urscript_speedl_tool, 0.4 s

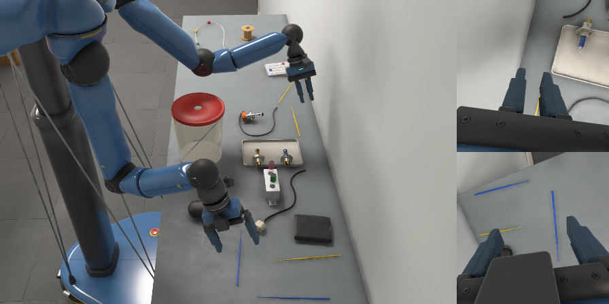R 20 958 739, 37 91 -21, -92 38 5, 94. L 273 910 1333, 27 88 -40, -96 24 -11, 23. Base. Camera 1096, 0 66 75, 100 0 0

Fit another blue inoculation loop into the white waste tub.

speedl(in_tool([0.000, 0.000, 0.000, 0.00, 0.00, 0.00]), a=5) # right
rq_move(0) # right
speedl(in_tool([0.000, 0.000, 0.000, 0.00, 0.00, 0.00]), a=5) # left
rq_move(191) # left
set_base([0.045, -0.034, 0.040])
